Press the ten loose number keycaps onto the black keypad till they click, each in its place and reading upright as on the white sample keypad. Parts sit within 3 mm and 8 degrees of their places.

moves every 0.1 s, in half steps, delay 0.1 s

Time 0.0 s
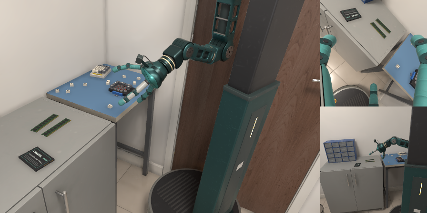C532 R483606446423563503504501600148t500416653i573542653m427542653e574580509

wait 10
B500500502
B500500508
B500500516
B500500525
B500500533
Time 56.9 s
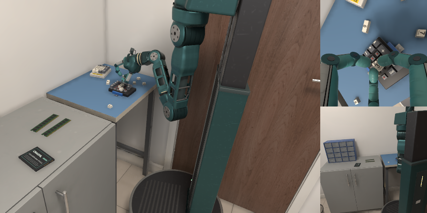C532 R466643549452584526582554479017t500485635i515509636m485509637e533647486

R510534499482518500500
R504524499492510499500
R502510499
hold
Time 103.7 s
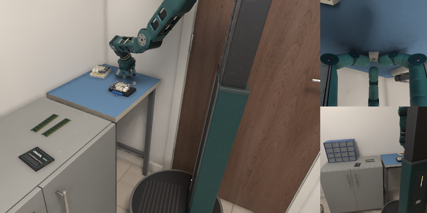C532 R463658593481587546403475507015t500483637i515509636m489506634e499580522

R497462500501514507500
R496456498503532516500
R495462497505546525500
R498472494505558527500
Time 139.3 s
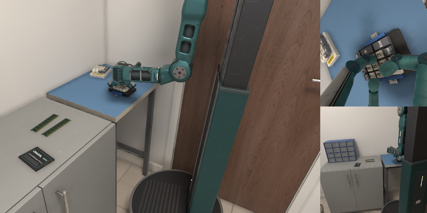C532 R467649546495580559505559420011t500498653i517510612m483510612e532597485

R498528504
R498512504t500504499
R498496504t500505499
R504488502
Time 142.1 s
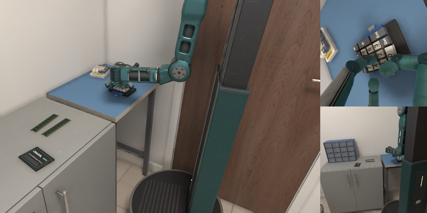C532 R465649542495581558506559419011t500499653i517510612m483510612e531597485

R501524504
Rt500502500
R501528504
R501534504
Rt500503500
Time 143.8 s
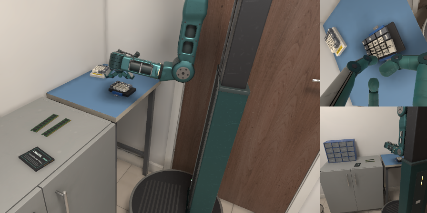C532 R465630535496582557506557418010t500500652i517510612m483510612e535597485

R502456480
R502470487
R500486494
hold
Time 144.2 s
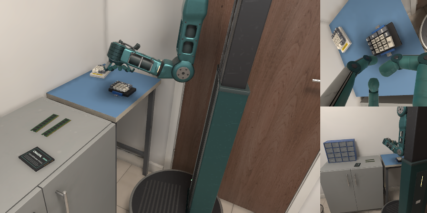C532 R466622531496582557506557418010t500500652i517510612m483510612e534597485

hold
hold
Rt500499501i500500501m500500501
Rt500487505i503502512m497502512
Rt500466509i518510532m482510532
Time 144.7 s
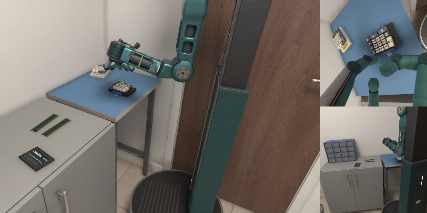C532 R466621531496582557506557418010t500500653i517510613m483510613e534597485

Rt500436504i541524538m459524538
Rt500431496i550529527m450529527
Ri536521510m464521510
Rt500475492i518510500m482510500
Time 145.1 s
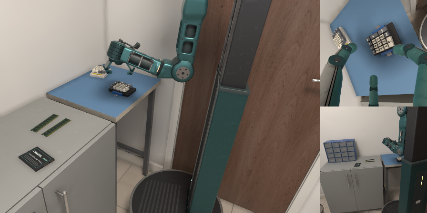C532 R466621531496582557506557418104t500441660i553530653m447530653e534597485

Rt500491496i507504498m492504498
Rm495503499
hold
Ri502501500
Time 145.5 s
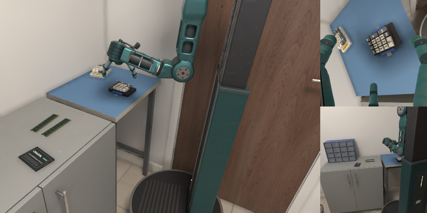C532 R466621531496582557506557418148t500416652i571541652m428542652e534597485

hold
hold
hold
hold
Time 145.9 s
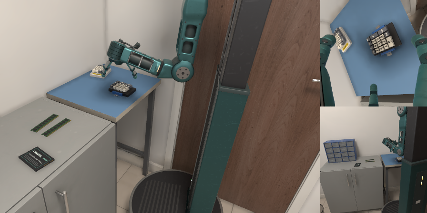C532 R466621531496582557506557418148t500415652i573542652m426542652e534597485

hold
hold
hold
hold
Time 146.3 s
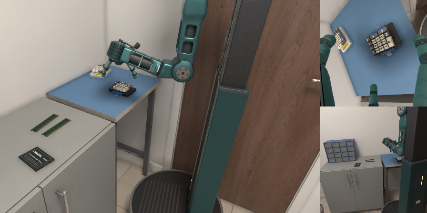C532 R466621531496582557506557418148t500415652i573542652m426542652e534597485

done
